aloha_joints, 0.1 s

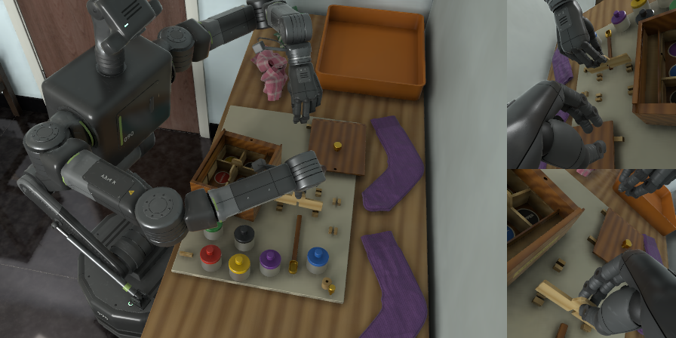R joints 100 6 -81 60 115 -76 -58, 539 88 90, 0 -1 -100, -33 94 -1, 0, tips 15 39 124, 23 54 125, 5 53 126, -10 41 63, -21 39 56. L joints 87 76 -53 122 98 -74 2, 432 263 162, 0 0 -100, -71 70 0, 16, tips 15 -32 124, 24 -63 125, 6 -62 125, -10 -40 66, -21 -39 59. Torso joints 168. Camera 867 -646 1074, -35 56 -75, 85 53 0
[1.511, 1.324, -0.930, 2.129, 1.714, -1.295, 0.033, 0.16, 0.015, -0.032, 0.124, 0.024, -0.063, 0.125, 0.006, -0.062, 0.125, -0.010, -0.040, 0.066, -0.021, -0.039, 0.059, 1.738, 0.100, -1.422, 1.042, 2.013, -1.328, -1.010, 0.00, 0.015, 0.039, 0.124, 0.023, 0.054, 0.125, 0.005, 0.053, 0.126, -0.010, 0.041, 0.063, -0.021, 0.039, 0.056, 0.168]

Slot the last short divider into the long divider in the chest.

[1.512, 1.325, -0.929, 2.130, 1.715, -1.296, 0.034, 0.17, 0.015, -0.032, 0.124, 0.024, -0.063, 0.125, 0.006, -0.062, 0.125, -0.010, -0.040, 0.065, -0.021, -0.039, 0.059, 1.852, 0.097, -1.435, 1.056, 2.054, -1.364, -0.910, 0.00, 0.017, 0.057, 0.117, 0.022, 0.046, 0.122, 0.005, 0.044, 0.120, -0.010, 0.041, 0.060, -0.020, 0.040, 0.055, 0.168]
